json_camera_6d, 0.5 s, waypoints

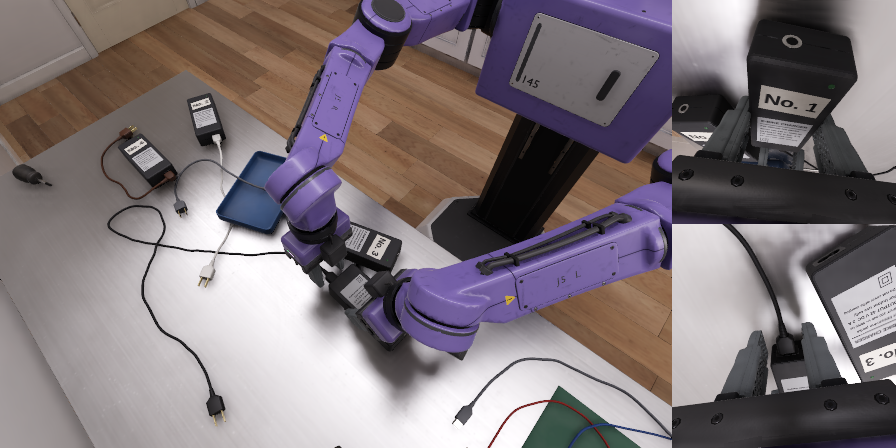R -16 76 617, 11 59 80, 72 -60 34, 36. L 54 125 588, -29 17 94, -73 60 -33, 60. Camera 594, -6 -54 -84
{"right": {"position": [-0.016, 0.076, 0.617], "rotation": [-0.679, -0.540, 0.497, 0.725, -0.599, 0.340], "gripper": 0.036}, "left": {"position": [0.054, 0.125, 0.588], "rotation": [0.624, 0.780, 0.048, -0.726, 0.601, -0.334], "gripper": 0.060}}

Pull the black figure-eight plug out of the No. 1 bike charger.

{"right": {"position": [-0.012, 0.085, 0.626], "rotation": [-0.678, -0.538, 0.501, 0.725, -0.600, 0.338], "gripper": 0.036}, "left": {"position": [0.054, 0.126, 0.588], "rotation": [0.624, 0.780, 0.048, -0.726, 0.601, -0.335], "gripper": 0.050}}
